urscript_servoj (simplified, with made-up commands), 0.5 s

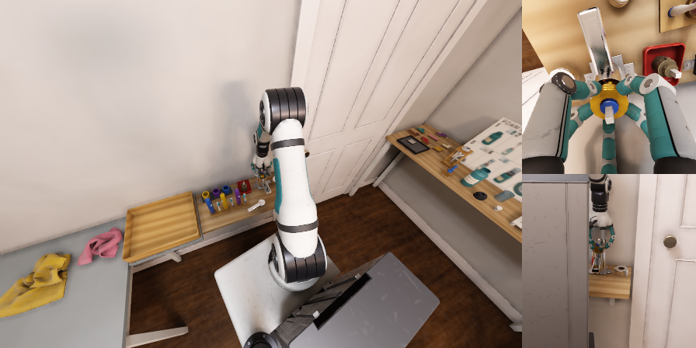R joints 22 40 103 1 37 -34, 551 -199 120, 0 1 -100, 98 20 0, 42, tips 0 -29 145, 28 -9 144, 17 24 145, -17 23 145, -28 -8 145. Torso joints 759. Camera 7 145 900, 53 -33 -78, -53 -85 0
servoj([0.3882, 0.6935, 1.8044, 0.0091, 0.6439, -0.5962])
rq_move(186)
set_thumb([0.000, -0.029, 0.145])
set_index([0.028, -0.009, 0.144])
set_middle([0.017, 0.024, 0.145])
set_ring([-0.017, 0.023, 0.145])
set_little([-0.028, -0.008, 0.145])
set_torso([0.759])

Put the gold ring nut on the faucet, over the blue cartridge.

servoj([0.3840, 0.6931, 1.8092, 0.0017, 0.6329, 0.4675])
rq_move(210)
set_thumb([0.000, 0.002, 0.126])
set_index([-0.010, 0.006, 0.117])
set_middle([-0.006, -0.014, 0.113])
set_ring([0.008, -0.009, 0.116])
set_little([0.012, 0.001, 0.116])
